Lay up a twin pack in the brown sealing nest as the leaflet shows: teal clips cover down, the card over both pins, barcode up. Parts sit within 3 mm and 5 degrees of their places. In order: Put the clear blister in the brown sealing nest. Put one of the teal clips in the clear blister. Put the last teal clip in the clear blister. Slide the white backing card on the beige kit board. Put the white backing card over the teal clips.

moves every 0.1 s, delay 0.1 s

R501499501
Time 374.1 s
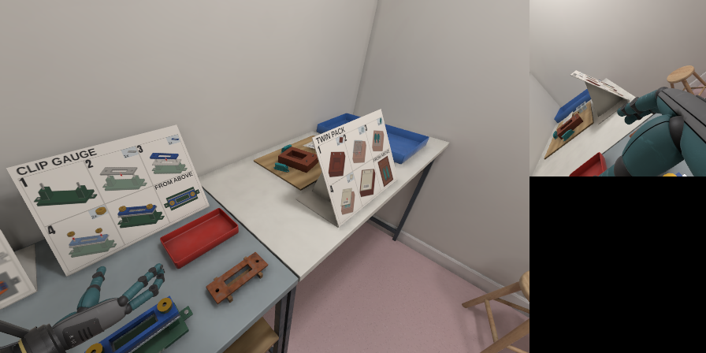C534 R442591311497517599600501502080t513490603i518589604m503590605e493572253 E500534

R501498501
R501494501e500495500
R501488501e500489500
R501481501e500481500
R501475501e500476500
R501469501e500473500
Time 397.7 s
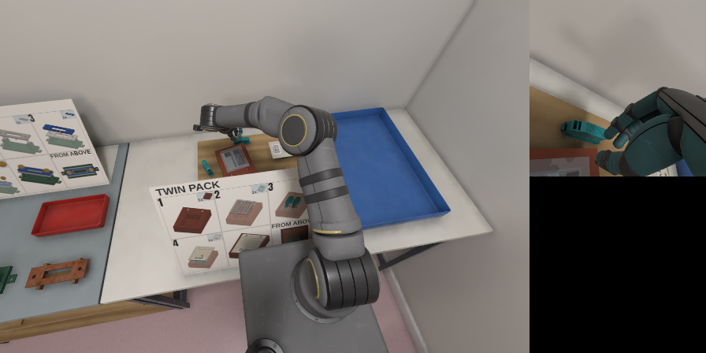C557 R475659398511599499521499598013t513527604i518552605m504552605e523580327 E490557

R505511523499470495500
R505515517499477496500
R505514511500485498500
hold
R502504502
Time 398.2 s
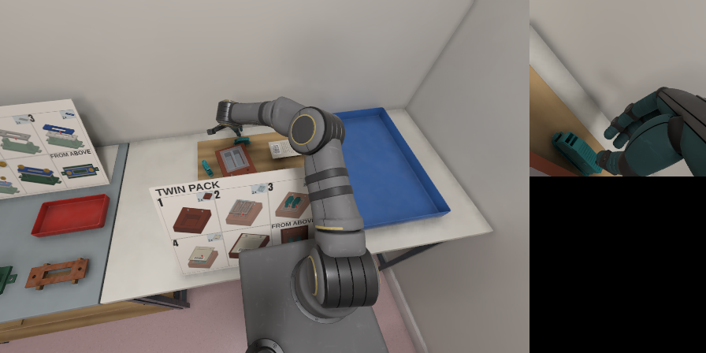C557 R477664406517598502485500599013t513527604i518552605m504552605e527585330 E490557

hold
hold
hold
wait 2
R500501500500499500500t500494500i500506500m500506500
R500503500
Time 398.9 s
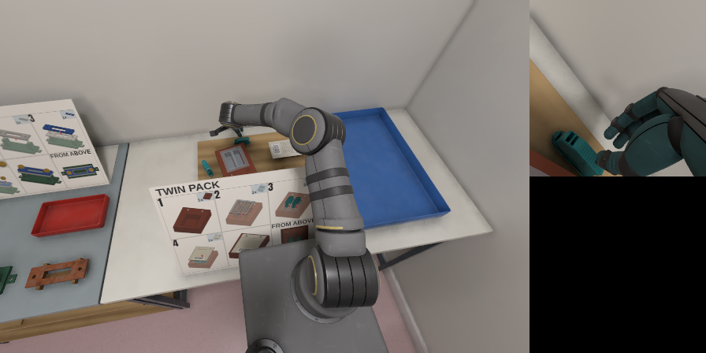C557 R477665407517598503484500599014t513526604i518553605m504553605e527585330 E490557

R501507500
R502510500
R503514500
R503517500
R503518500
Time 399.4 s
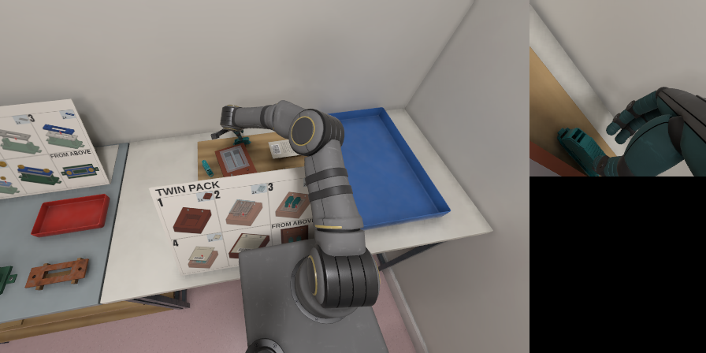C557 R478669407517598503483500599024t512521604i518558605m504558605e527587331 E490557

R503516500
hold
R502505500
hold
Rt500497501
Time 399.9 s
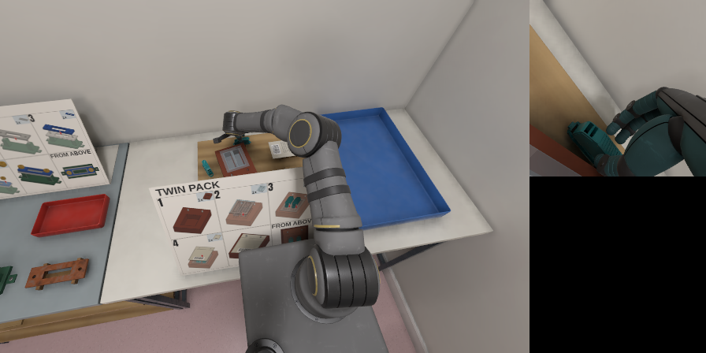C557 R478673407517598503483500599022t513523604i518558605m504558605e526589331 E490557

hold
Rt500496501
Rt500504500i500495500m500496500
hold
Rt500505500i500495500m500496500
R501499500t500504500i500494500m500495500
Rt500502500i500494500
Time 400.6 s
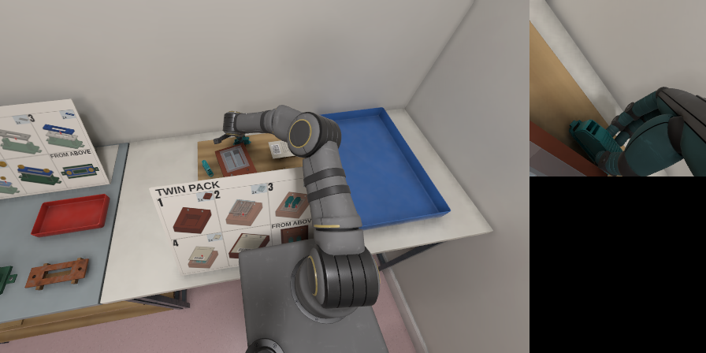C557 R478674407517598503483500599015t513526604i518553606m504554605e526589331 E490557

Rt500499500i499500500m500495500
Rt500504499i499497499m500500499
Rt501510497i499495498m500500499
R500494500t501511497i500494498
R500484500m500498499
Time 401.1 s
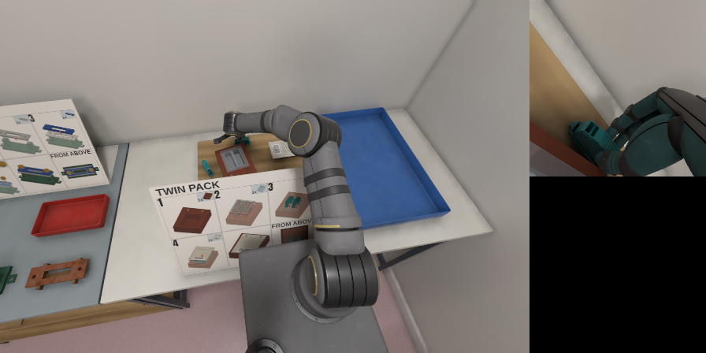C557 R478673407517598503483500599012t513527604i518551606m504552605e526589331 E490557

R501473499501496501500i500494498
R501466497504490501500
R501466494509481502500
R501471490513473502500
R501479485514467501500e528471485
